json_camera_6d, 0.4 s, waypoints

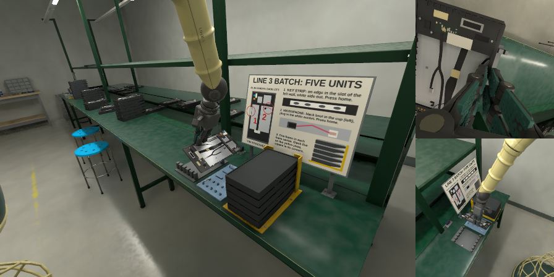R -28 1 784, -21 70 68, -64 -63 45, 6. Camera 503, -9 -91 -41
{"arm": {"position": [-0.028, 0.001, 0.784], "rotation": [-0.742, 0.343, -0.576, -0.637, -0.628, 0.447], "gripper": 0.006}}

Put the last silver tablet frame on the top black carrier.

{"arm": {"position": [0.071, 0.052, 0.666], "rotation": [-0.739, 0.354, -0.573, -0.661, -0.220, 0.717], "gripper": 0.000}}
